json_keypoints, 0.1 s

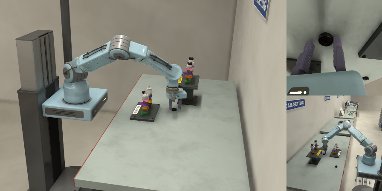R 614 -25 22, 0 0 -100, -92 -39 0, 41. Base. Camera 790 -1773 783, -17 91 -37, 98 20 2
{"arm": {"points": [613.5, -25.4, 142.1, 641.6, -13.3, 22.2, 585.6, -36.7, 22.0]}, "base": [0.0, 0.0, 0.000]}

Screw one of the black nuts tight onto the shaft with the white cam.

{"arm": {"points": [614.0, -24.7, 135.8, 642.4, -12.6, 15.9, 586.3, -36.0, 15.7]}}
